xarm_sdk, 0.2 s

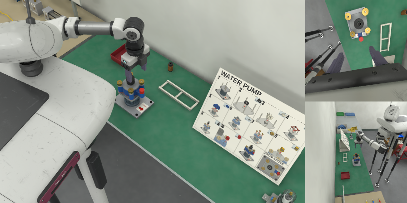R 581 -41 265, 1 0 -100, 97 -23 0, 74. Base. Camera -206 -543 1250, 55 30 -78, 47 -88 -1
arm.set_servo_cartesian([581.2, -41.3, 264.6, 179.8, -0.3, 76.8])
arm.set_gripper_position(573)
base.move(0.0, 0.0, 0.0)

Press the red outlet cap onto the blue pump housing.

arm.set_servo_cartesian([578.7, -41.1, 267.8, 180.1, -0.3, 76.9])
arm.set_gripper_position(619)
base.move(-0.1, 0.0, 0.0)
